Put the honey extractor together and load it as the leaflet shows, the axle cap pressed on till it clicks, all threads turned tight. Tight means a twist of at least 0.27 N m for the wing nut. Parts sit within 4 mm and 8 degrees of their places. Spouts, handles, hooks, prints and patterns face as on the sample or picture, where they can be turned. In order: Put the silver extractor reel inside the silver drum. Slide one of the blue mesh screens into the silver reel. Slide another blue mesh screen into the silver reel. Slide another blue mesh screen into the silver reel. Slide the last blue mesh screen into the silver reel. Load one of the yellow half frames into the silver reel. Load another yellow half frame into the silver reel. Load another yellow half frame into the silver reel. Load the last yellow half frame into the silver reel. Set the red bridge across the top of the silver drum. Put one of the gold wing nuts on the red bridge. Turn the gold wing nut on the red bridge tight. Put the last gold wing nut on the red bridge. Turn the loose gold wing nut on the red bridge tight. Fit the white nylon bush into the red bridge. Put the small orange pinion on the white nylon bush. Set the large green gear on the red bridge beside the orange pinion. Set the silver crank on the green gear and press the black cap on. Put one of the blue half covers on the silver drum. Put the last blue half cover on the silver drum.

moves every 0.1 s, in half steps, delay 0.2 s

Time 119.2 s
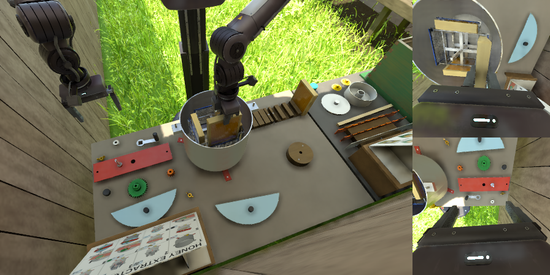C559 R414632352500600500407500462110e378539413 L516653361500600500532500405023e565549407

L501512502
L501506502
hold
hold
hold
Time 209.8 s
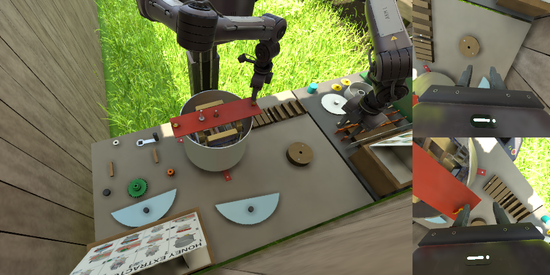C559 R554668406500600500541500591052e495572373 L625658351500600500546500411039e617566422

R487500456
R466498468
R452498487
R450500509
R457500526
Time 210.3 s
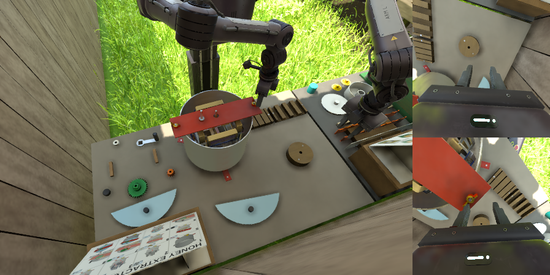C559 R556668397500600500541500591051e492570371 L625658351500600500546500411039e616566422

R476500542
R496500549
R521500541
R540498525
R545498504
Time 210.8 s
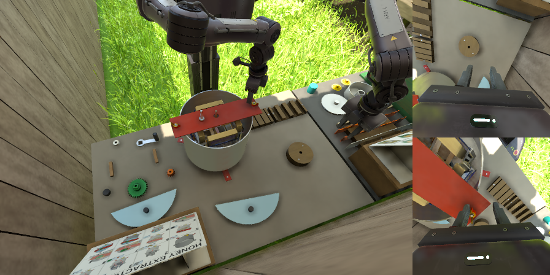C559 R548668403500600499541500591052e489571370 L624658351500600500546500411039e617566422

R539498484
R526498464
R507500454
R482500460
R461500472
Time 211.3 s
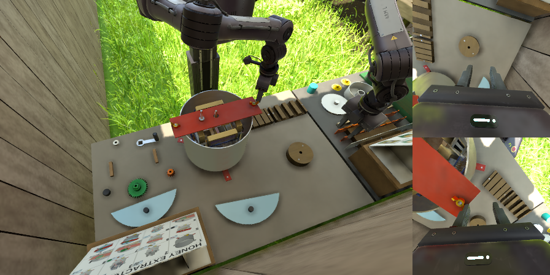C559 R558668404500600500540500591051e496571374 L625658351500600500546500411039e617566422

R451498491
R452498510
R461500531
R475500546
R501500547
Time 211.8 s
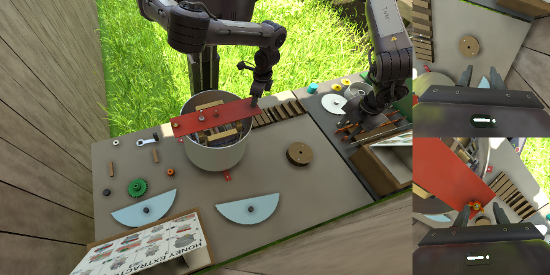C559 R550668397501600500541500591051e488571369 L625658351500600501546500411039e617566422

R526500539
R540500520
R545498499
R539498478
R527498465
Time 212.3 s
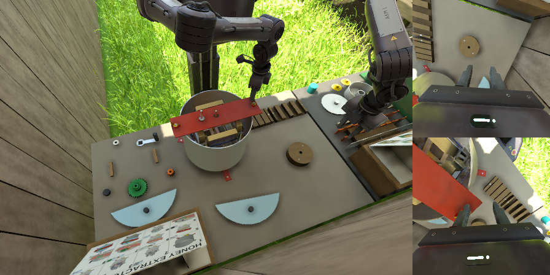C559 R553668406500600500541500591052e494572372 L625658351500600500546500411039e617566422

R511498474
hold
hold
hold
hold
